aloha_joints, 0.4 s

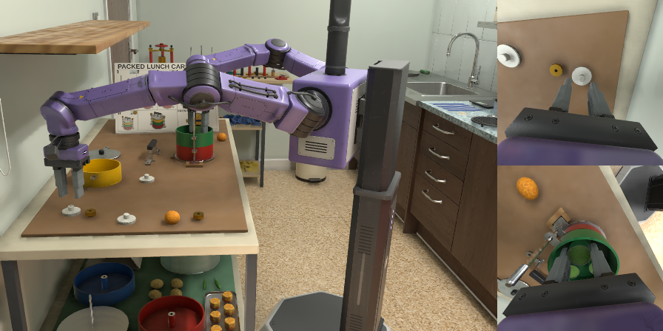R joints 111 8 73 78 84 98 126, 508 35 105, 0 0 -100, -100 0 0, 38. L joints 123 47 14 46 -10 -90 -72, 551 601 68, -1 -1 -100, 97 26 -1, 32. Torso joints 656. Base. Camera -305 1433 536, 38 -86 -33, -91 -41 2
[2.147, 0.812, 0.239, 0.796, -0.179, -1.575, -1.262, 0.35, 1.945, 0.138, 1.277, 1.365, 1.466, 1.709, 2.192, 0.41, 0.656, 0.000, 0.000, 0.000]

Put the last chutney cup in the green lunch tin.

[2.129, 0.812, 0.244, 0.781, -0.180, -1.563, -1.274, 0.35, 1.912, 0.140, 1.268, 1.380, 1.451, 1.670, 2.223, 0.40, 0.656, 0.000, 0.000, 0.000]
